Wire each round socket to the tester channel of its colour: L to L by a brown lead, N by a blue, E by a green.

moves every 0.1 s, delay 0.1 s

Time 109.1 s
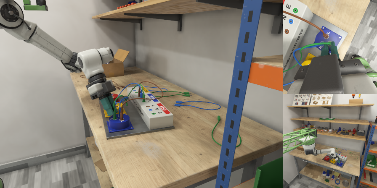C519 R472580420540587472443500418011e411543509

R500497499499500499508
hold
hold
R500498500500500500500
hold
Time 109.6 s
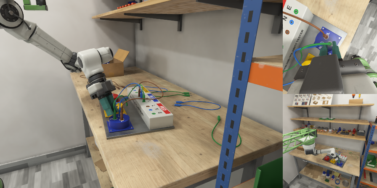C519 R472580420540587471443500418019e411543509

hold
hold
R498495501
R496489503500500500503
R494479504
R493469505500500500506
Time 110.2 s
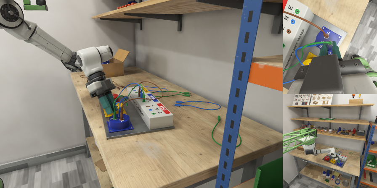C519 R472578421540587472443500418019e411543510

R493458504e513481507
R495452503500500500510e519476505
R497454501e520477502
R499460500e518480500
R500472500e514485499
